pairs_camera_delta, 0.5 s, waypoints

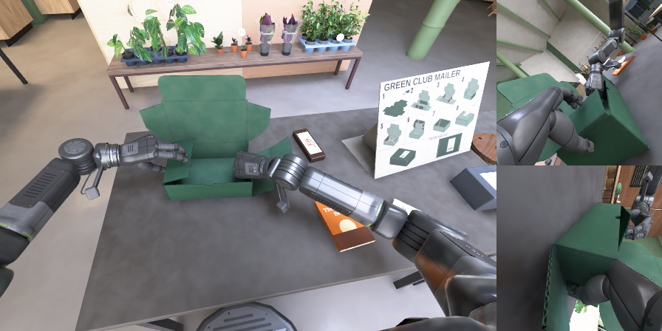R -7 -4 739, -3 -23 97, -100 10 -1, 0, tips 17 38 124, 21 50 126, 6 48 124, -10 43 55, -22 42 51. L -214 -7 645, 59 24 77, -77 44 45, 72, tips 12 1 125, 24 -86 125, 6 -87 125, -10 -40 62, -21 -39 57. Base. Head -10 48. Camera 596, 1 -64 -77

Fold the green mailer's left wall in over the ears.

R: position x=+4 y=+9 z=+11 rotation rx=+2.8 ry=+0.3 rz=+0.1 thumb thumb_x=+2 thumb_y=+29 thumb_z=-14 index index_x=-2 index_y=-15 index_z=-6 middle middle_x=-1 middle_y=-12 middle_z=-7 ring ring_x=+0 ring_y=+0 ring_z=+0 little little_x=+1 little_y=+0 little_z=+0 | L: position x=-8 y=+5 z=+6 rotation rx=-0.5 ry=-0.1 rz=-0.8 grip=-15 thumb thumb_x=+2 thumb_y=-9 thumb_z=+0 index index_x=+0 index_y=+5 index_z=+0 middle middle_x=+0 middle_y=+5 middle_z=+0 ring ring_x=+0 ring_y=+0 ring_z=+1 little little_x=+1 little_y=+0 little_z=+1 | base forward=+0 left=+0 turn_left=+0.0
